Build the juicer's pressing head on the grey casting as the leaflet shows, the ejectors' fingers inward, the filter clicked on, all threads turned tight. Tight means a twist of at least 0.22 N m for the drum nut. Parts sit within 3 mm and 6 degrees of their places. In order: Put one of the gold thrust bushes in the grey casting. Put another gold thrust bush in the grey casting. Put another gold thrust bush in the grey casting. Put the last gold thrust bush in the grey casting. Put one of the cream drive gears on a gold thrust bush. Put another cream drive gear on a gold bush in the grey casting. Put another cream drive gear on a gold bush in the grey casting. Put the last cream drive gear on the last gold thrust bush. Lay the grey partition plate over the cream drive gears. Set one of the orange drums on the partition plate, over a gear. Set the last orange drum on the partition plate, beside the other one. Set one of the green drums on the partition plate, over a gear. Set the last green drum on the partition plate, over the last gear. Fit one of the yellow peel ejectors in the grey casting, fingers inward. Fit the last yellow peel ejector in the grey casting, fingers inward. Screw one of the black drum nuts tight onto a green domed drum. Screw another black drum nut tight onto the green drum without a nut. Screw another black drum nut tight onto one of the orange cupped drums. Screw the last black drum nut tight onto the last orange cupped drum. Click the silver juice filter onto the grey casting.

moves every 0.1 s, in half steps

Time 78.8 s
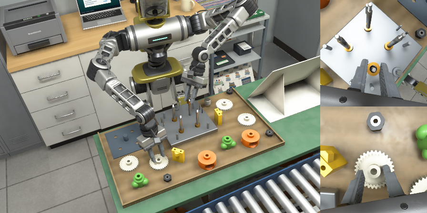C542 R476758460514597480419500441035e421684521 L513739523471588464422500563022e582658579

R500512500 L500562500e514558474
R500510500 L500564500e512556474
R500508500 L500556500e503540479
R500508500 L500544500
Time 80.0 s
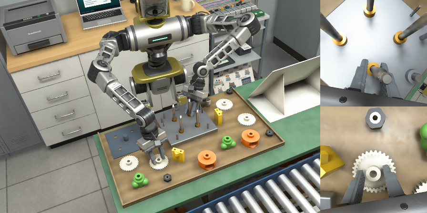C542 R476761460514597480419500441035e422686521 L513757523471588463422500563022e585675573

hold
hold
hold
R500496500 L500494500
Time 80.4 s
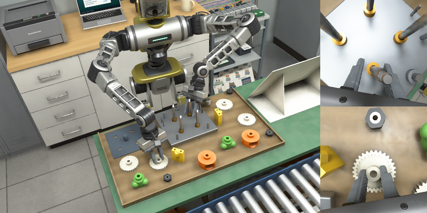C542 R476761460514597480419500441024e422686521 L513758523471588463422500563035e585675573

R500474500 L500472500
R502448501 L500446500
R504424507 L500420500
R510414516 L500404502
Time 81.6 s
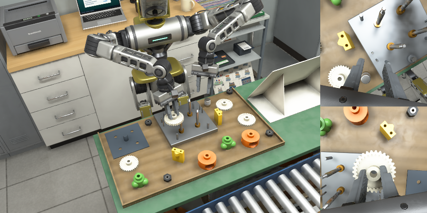C542 R497725490514597480419500441024e424660529 L531732531490596474406500534035e590659589

R542492561 L560532526519468493500
R529502540 L561536528519470493500
R513504519 L560540526519470495500e526534512
L560544526520468497500e530544513
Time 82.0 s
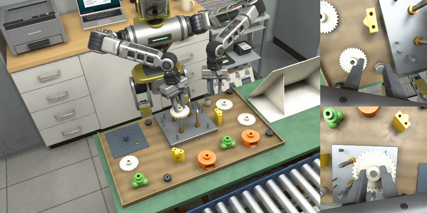C542 R502725497514597480419500441024e428657531 L545740537499599487401500511035e594663592

L561548528518468499500e528550514
R500500500 L556550527518472499500e527544516
L544546520515478500500e517534510
L530538513510484499500e512528505
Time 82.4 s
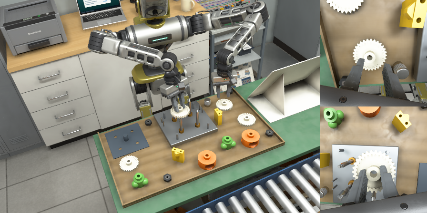C542 R502726497514597480419500441024e427657531 L556751542500600499400500491035e599673595

L516520506e507518502
hold
L500500500
hold
R500502500 L500502500
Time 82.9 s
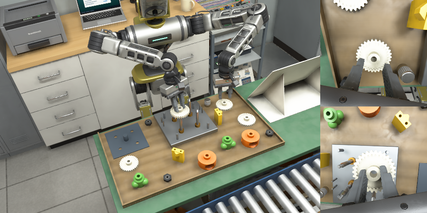C542 R502725497514597480419500441024e427657531 L557752542500600500401500489035e600675596

R500510500 L498508500
R500520500 L498516500
R500524500 L498520500
R500524500 L500520500
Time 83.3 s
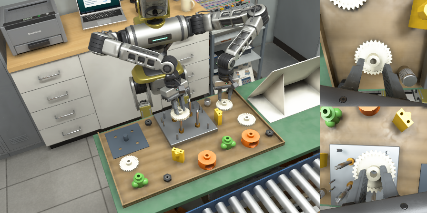C542 R502730497514597481419500441024e428658530 L557756542500600500401500490035e600676595

R500528500 L500518500
R500532500 L500516500e501514496
R500540500 L500514500e503520497
R500548500 L500514500e504518499
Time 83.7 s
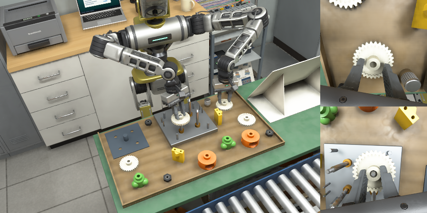C542 R502737497514597480419500441024e429661528 L557759542500600500401500490035e601679594

R500556500 L502512500e502510500
R500558500 L500510500e499510496
R500548500 L500508500e500502498
R500540500 L500508500e500502498
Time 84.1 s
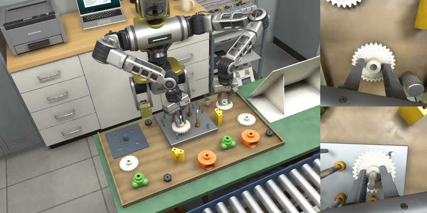C542 R502749497514597480419500441024e431666526 L557761542500600500401500490035e601681593

R500528500 L500506500
R500516500 L500504500
R500508500 L500502500
L500502500
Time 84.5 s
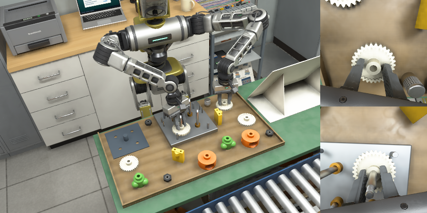C542 R502752497514597480419500441024e432668526 L557762542500600500401500490035e601681593

R500502500
hold
R500502500500500500513 L500500500500500500479
hold
hold
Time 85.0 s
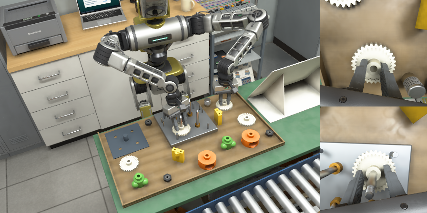C542 R502753497514597480419500441037e432668526 L557762542500600500401500490025e601681593

hold
R500494500 L500496500
R500474500 L498474500
R500448500 L493450498
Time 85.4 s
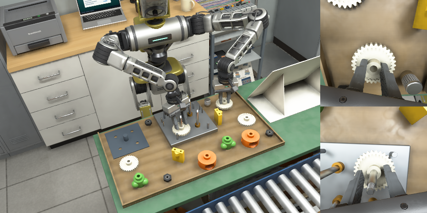C542 R502749497514597480419500441037e431667526 L556758542500600500401500489025e601681594

R498424500 L477428491
R498410499 L461418483
R487418491 L444420475
R473436482502500501500e476476512 L432430470
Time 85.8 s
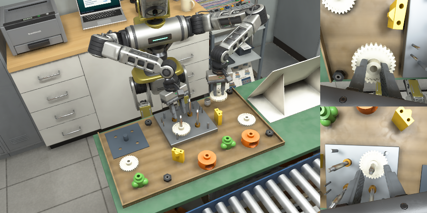C542 R500731496514597480419500441037e427660529 L547742538500600500401500490025e597674590

R451460469505500505500 L426438467
R431482456508500506500 L423442466e446458448
R421502450510500506500 L419448465
R416516447510500506500 L416454463
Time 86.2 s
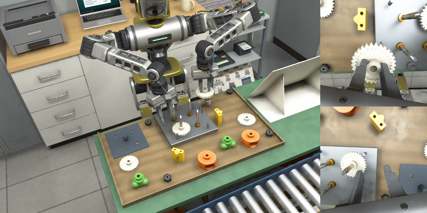C542 R485728487510599486419500441037e419661529 L530730531500600500401500490025e586665579

R416526447508500506500 L416464463
R419532448508500506500 L421474464
R421538450508500506500 L440490474
R421540450508500506500 L463504485
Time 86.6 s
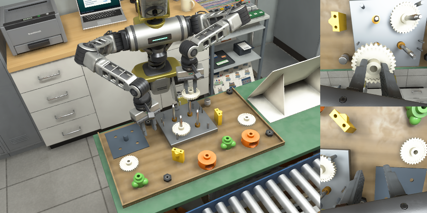C542 R468736475506600493419501441037e412668527 L515725524501600500401501490025e572662568

R424542451506500507500 L484508494
R424544453506500507500 L495504497
R426548453505500505500
R431550454505500505500
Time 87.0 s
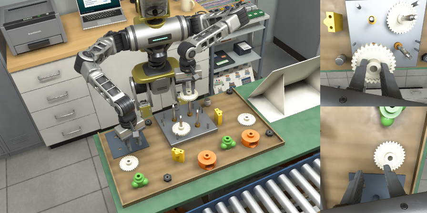C542 R451746465502600498419500441037e409676525 L513726524500600500401500490025e570662567

R446546464505500505500
R465536478503500503500
R485520489
hold
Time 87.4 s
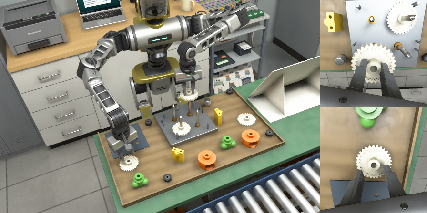C542 R445752461500600500419500441037e411683523 L514726524500600500401500490025e570662567

R500500500
hold
hold
R500508500 L500510500
R500518498 L500520502
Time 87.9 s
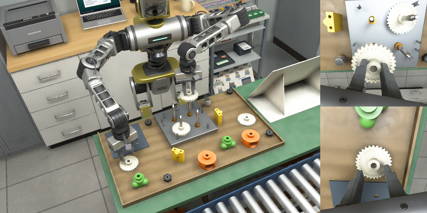C542 R445753461500600500419500441037e411683523 L514728524500600500401500490025e571663567

R500522498e508504498 L500526502502498500500
R502518500 L502524500
R502514500 L500526500e499506496
R500516500 L500532500e499506496
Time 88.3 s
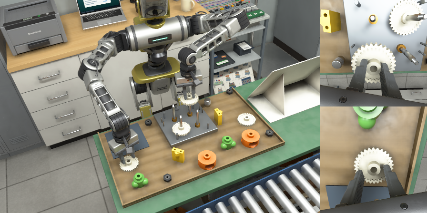C542 R445757461500600500419500441037e412684523 L514733524500600501401500489025e571665566

R500514500 L500542500
R500514500 L500548500
R500512500 L500554500
R500510500 L500556500
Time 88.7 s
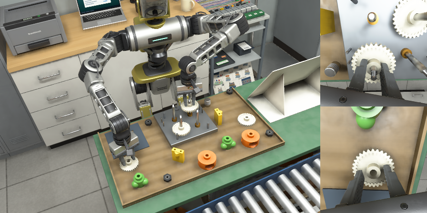C542 R445760461500600500419500441037e412686522 L514744524500600501401500489025e570669564

R500508500 L500550500
R500508500 L500540500
R500506500 L500526500
R500504500 L500516500
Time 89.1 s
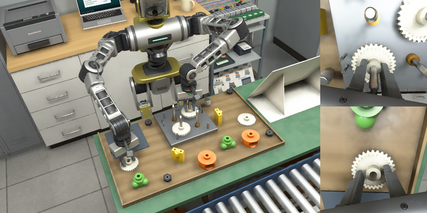C542 R445762460500600500419500441037e412687522 L514752524500600501401500489025e570673562

L500508500
R500502502 L500506500
hold
hold
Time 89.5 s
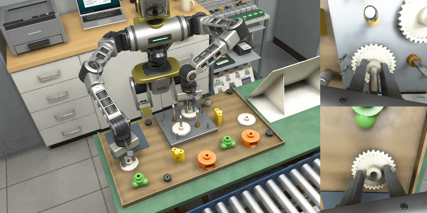C542 R445762461500600500419500441037e412687522 L514753524500600500401500489025e570674562

R500500498502500500477 L500500500500500500512
hold
hold
hold
R500498502 L500496500
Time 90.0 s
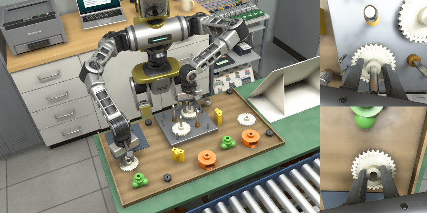C542 R445762460500600500419500441025e413687522 L514753524500600500401500489037e570674562

R500480502 L500476500
R505460505 L500450500
R522444523 L500424500
R538440544 L502410500
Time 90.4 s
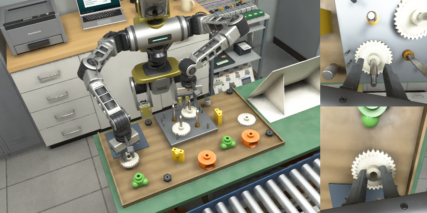C542 R447755463500600500419501441025e411682523 L514743524500600500401500489037e571670564

R550442558 L512416499498496500500
R557448564 L526434497498490500500
R560452567 L551458491496482499500e527476532
R563456569 L575478487491474498500
